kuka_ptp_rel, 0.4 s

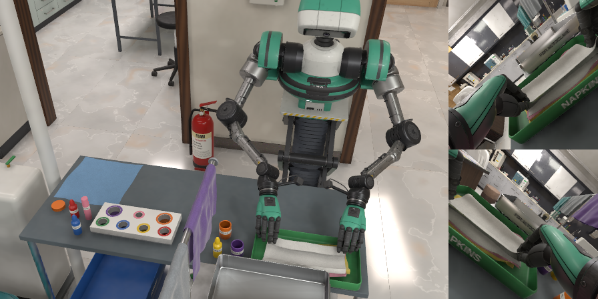R joints 59 23 -59 69 12 -36 48, 722 -94 44, 42 7 -90, 89 16 43, 0, tips 13 37 126, 20 51 126, 4 49 126, -13 47 122, -28 48 109. L joints 53 25 -52 72 13 -37 42, 715 120 41, 42 -6 -90, -89 16 -43, 0, tips 15 -43 124, 21 -51 126, 4 -48 126, -12 -47 121, -28 -49 109. Torso joints 259. Base. Camera 1721 -61 1115, -79 -15 -59, -20 98 1

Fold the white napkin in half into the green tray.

R: PTP_REL {A1 0.49, A2 -0.41, A3 0.09, A4 -0.41, A5 0.61, A6 -0.76, A7 -0.13}
R: SET_thumb({thumb_x -0.6, thumb_y -5.8, thumb_z 2.5})
R: SET_index({index_x 0.5, index_y 4.3, index_z 1.0})
R: SET_middle({middle_x -0.5, middle_y 3.4, middle_z 0.3})
R: SET_ring({ring_x 0.0, ring_y 2.3, ring_z 0.7})
R: SET_little({little_x -0.1, little_y 2.0, little_z 0.0})
L: PTP_REL {A1 0.68, A2 -0.41, A3 -0.05, A4 -0.65, A5 0.52, A6 -0.11, A7 -0.46}
L: GRIP(0.1)
L: SET_thumb({thumb_x -1.1, thumb_y 6.4, thumb_z 3.2})
L: SET_index({index_x 1.1, index_y -4.5, index_z 2.0})
L: SET_middle({middle_x 0.2, middle_y -4.0, middle_z 1.0})
L: SET_little({little_x -0.1, little_y -2.0, little_z 0.0})
